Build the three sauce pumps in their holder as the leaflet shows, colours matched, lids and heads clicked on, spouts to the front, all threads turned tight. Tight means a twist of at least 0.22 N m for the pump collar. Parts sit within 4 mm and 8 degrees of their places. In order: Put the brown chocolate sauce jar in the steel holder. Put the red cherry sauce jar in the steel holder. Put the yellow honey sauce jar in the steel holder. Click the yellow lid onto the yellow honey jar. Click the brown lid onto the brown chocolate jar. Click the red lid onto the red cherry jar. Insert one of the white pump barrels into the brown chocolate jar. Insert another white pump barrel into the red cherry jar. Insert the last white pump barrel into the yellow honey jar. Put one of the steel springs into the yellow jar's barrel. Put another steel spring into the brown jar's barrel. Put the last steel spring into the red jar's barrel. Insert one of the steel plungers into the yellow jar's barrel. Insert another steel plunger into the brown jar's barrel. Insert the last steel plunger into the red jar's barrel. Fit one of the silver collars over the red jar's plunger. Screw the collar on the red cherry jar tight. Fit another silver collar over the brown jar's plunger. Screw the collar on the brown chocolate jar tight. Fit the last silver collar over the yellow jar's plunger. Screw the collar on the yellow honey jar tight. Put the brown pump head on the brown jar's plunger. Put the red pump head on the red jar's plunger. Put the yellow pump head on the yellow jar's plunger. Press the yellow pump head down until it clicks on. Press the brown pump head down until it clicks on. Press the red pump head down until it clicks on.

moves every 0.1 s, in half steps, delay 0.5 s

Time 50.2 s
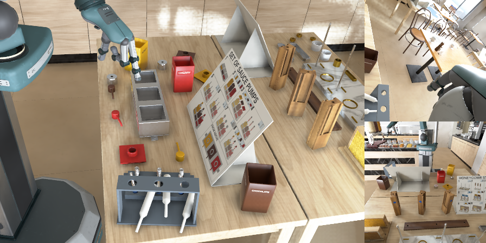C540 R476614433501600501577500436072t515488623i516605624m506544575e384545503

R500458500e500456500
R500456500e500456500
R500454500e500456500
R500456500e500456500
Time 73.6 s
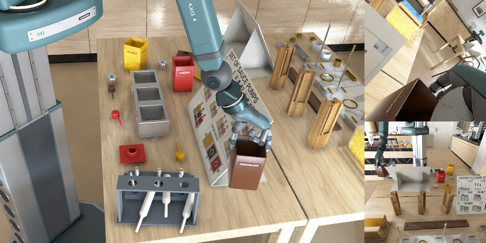C540 R558670431500599486600499490052t514501625i515592626m506545563e490539448

R399450489501510502500
R409476491500510500500
R424504491501510502500
R451530492
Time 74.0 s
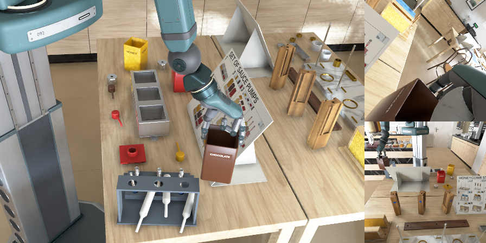C540 R538659427499599486599499483052t515501625i515592626m506545563e481523445

R476542494500504503500
R490534498
hold
R499500498
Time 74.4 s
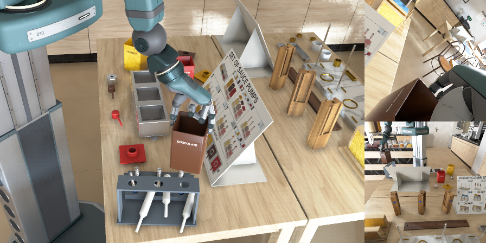C540 R518649425498599486597499476052t515501625i515592626m506545563e470512444

hold
hold
hold
hold
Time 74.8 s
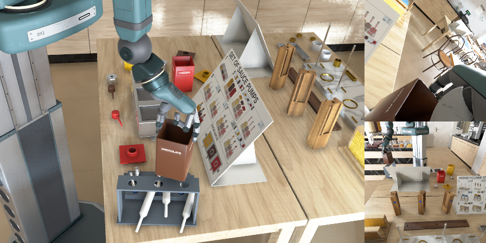C540 R511656424496599487596500473052t515501625i515592626m506545563e473516441

hold
hold
B499500502
B495500508
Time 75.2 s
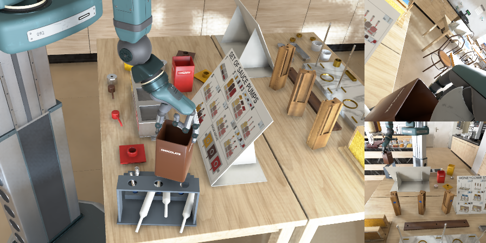C540 R511656424496599487596500473052t515501625i515592626m506545563e473516440

R500498500 B489500518
B483500529
R497498503499500498500 B478499539
B472499548
R500500503 B467498556
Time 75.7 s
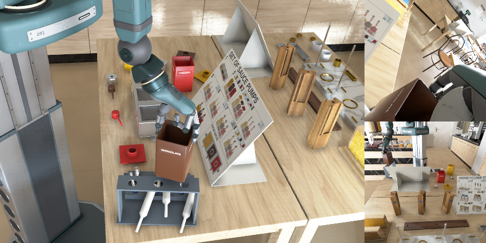C540 R511656424496599487596500473052t515501625i515592626m506545563e473516441

B463498563
R497496503 B459497569
Rt500533497 B455497574
B453497579
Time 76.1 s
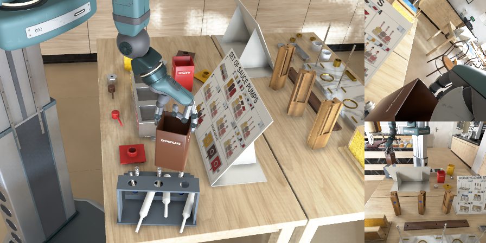C540 R510656436497599487598500480052t515501625i515592626m506545563e470516449

B451496582
B450496585
B449496585
B450496584
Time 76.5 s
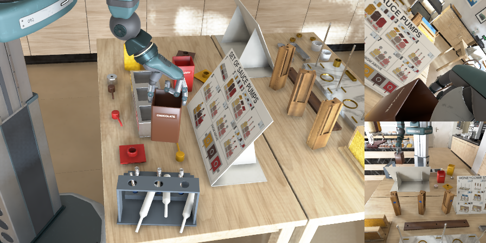C540 R503656463500599486600500498052t515501625i515592626m506545563e462516470

R500500500 B450496583
B452496580
B454496577
R499498498500500500500t502533498 B458497572
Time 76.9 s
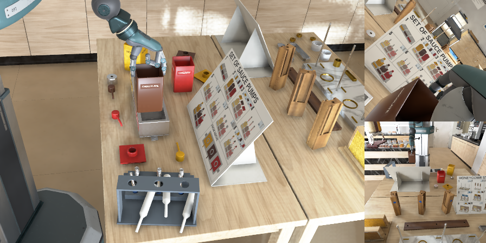C540 R486656497503599487598500521052t514501625i515592626m506545563e444516494

B461497565
B465498558
R503500500 B469498551
B474498542
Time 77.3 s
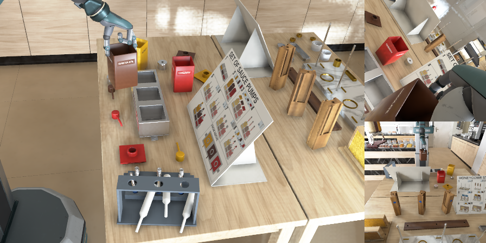C540 R461656527506599488590500544052t514501625i515592626m506545563e422517514

R502500499 B480499533
B486499522
R504500499 B492499514
R504500499 B499499507
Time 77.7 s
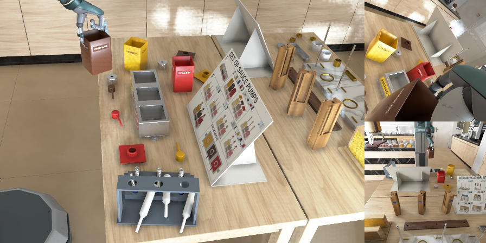C540 R436656546509599489579500561052t514501625i515592626m506545563e400516525

B508499506
B519499510
B531500517
Rt503533498 B541500524
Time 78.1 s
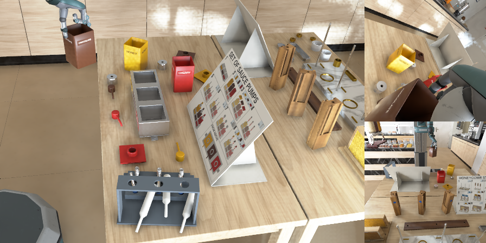C540 R421656554510599490573500569052t514501625i515592626m506545563e387516530

B550501528
R501500502 B558501531
B565502533
R501500502 B569502535
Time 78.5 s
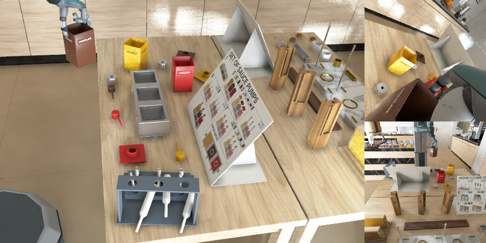C540 R423656555510599490572500569052t514501625i515592626m506545563e390516531

B570503535
B570503535
B569503532
B565503529
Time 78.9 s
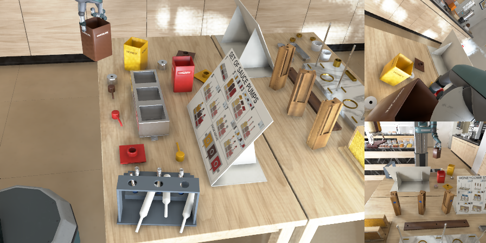C540 R437656570510599491568500573052t515501625i515592626m506545563e405516544

B559502527
B552502522
B543502518
B532501514
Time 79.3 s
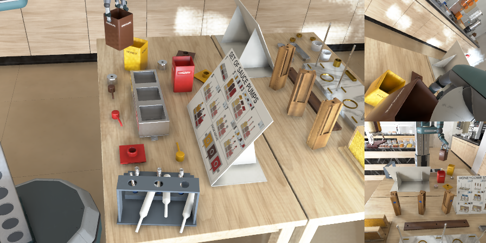C540 R455656593511599492561500579052t515501625i515592626m506545563e425516564

R499498498 B521501507
hold
hold
hold
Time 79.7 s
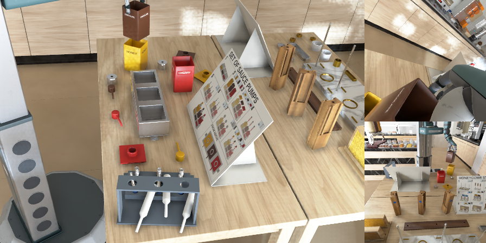C540 R469656614512599493554500584052t515501625i515592626m506545563e441516582

hold
hold
hold
hold
